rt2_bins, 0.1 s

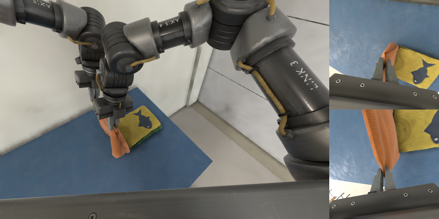R 358 174 1054, -23 31 -92, 56 -73 -38, 7. L 500 284 1054, -23 31 -92, 56 -73 -39, 7. Base. Head -3 53. Camera 124 -4 1446, 61 -3 -80, -5 -100 0

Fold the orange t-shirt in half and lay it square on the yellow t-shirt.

0 131 123 125 127 127 128 240 131 123 125 127 127 128 240 128 128 128 128 128
